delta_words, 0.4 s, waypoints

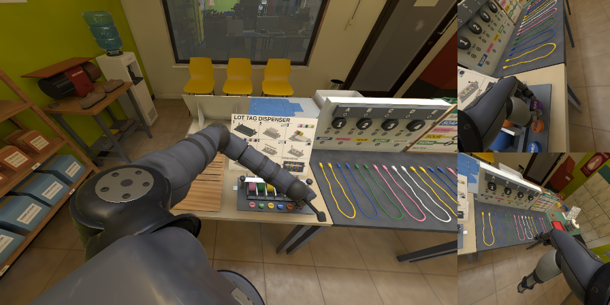R 524 173 71, 0 100 0, 72 0 69, 96, tips 15 -12 123, 21 106 124, 4 106 125, -13 107 122, -28 104 102. L 316 639 304, 0 100 0, -87 0 -49, 11, tips 15 -30 124, 15 -66 125, 7 -45 63, -10 -43 56, -21 -40 52. Base. Head 46 45. Camera 678, 0 71 70, 100 0 0

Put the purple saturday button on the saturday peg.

R right 0 L left 1 down 5 near 1 cw 1 close 11t501490497i501509498m500500500r500500500l500499499 B500500500 E499500
